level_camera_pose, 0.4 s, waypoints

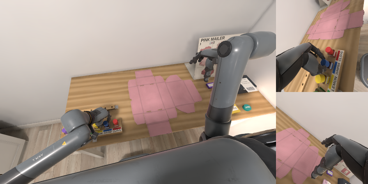R 290 392 388, 0 100 0, -21 0 98, 96, tips 17 -13 122, 29 106 123, 6 107 125, -18 107 121. L -184 622 214, -7 99 -9, -50 -11 -86, 8, tips 16 -30 123, 25 -65 125, 6 -44 64, -13 -42 57. Base. Camera 712, 0 83 56, 100 0 0
R573598347500600500479500598096t500500500i500500500m500500500r500500500 L454655303493599491450489414008t500500500i500500500m500500500r500500500 B500500500

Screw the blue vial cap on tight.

L454655304490599498401490487000t504481494i498520493m500499500r500499499
